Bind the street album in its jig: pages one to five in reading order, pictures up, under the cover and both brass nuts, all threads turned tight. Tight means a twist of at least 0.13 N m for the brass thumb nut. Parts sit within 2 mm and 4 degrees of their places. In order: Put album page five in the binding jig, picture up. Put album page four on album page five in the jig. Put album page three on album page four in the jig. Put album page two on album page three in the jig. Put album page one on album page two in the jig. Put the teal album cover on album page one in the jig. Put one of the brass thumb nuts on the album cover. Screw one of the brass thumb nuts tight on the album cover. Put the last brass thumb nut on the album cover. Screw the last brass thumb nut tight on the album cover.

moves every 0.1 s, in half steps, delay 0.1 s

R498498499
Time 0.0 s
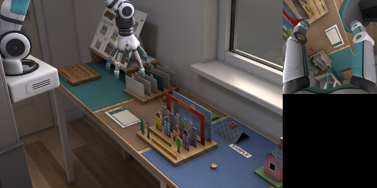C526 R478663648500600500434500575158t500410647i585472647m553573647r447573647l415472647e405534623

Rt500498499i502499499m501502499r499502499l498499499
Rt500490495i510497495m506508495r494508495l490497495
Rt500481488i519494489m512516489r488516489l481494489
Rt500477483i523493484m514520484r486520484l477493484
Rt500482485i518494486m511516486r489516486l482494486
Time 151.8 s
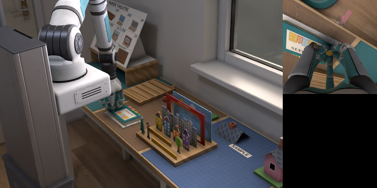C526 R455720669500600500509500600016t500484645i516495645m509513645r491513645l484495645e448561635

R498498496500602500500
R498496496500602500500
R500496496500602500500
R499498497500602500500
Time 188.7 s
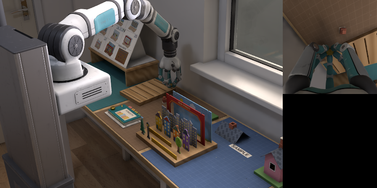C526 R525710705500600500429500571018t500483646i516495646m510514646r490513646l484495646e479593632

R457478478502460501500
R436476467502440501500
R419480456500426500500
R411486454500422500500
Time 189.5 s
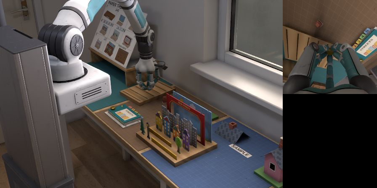C526 R491706688500600500403500474018t500483646i516495646m510514645r490513646l484495646e465563630

R411498454500422500500
R411502454499422502500
R414506456499424502500
R432508462500438500500
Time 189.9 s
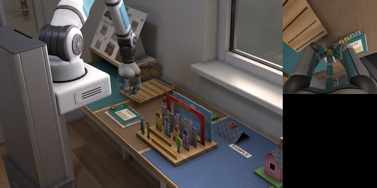C526 R472707679500600500434500424018t500483646i516495646m510514645r490513646l484495646e456556630

R453508473500456500500
R476506485499476502500
hold
R499498497
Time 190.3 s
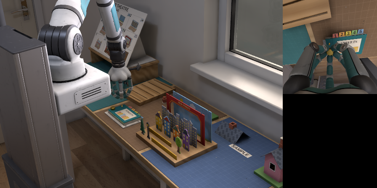C526 R465708675500600500452500412018t500483646i516495646m510514645r490513646l484495646e453555630

hold
R499500497t500504498i494502496m498496499r503496498
R499514497i493502496m498496498r504496497l506502497
R498530499
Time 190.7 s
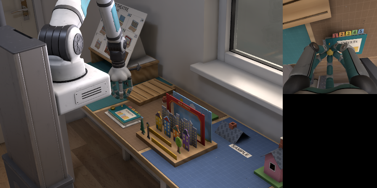C526 R465710675500600500452500412018t500483646i516495646m510514646r490513646l484495646e453556631

R498536499
R499530497
R499520497
R499512497
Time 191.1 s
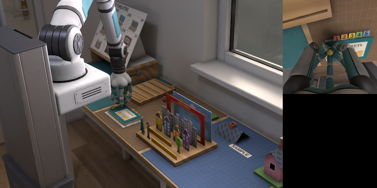C526 R465717675500600499452499412018t500483646i516494646m510514645r491513646l484495646e453562634

R499510497
R499508497503506499500
R501504498501542498500
R500500496500582500500
